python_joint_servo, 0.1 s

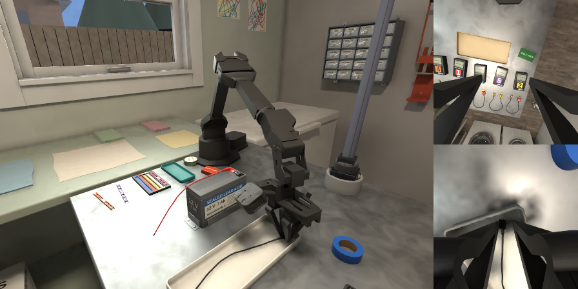R joints 58 33 81 1 62 83, 322 -45 17, 2 5 -100, 42 91 6, 19. L joints -1 -1 77 2 107 -4, 396 469 296, -6 -4 -100, 6 100 -5, 66. Camera 717 100 387, -71 -60 -36, -64 77 -2
right.servo_j([1.013, 0.582, 1.418, 0.012, 1.084, 1.442])
right.gripper.move(0.019)
left.servo_j([-0.023, -0.009, 1.344, 0.043, 1.869, -0.071])
left.gripper.move(0.066)

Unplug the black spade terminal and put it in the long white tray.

right.servo_j([1.012, 0.573, 1.400, 0.011, 1.119, 1.442])
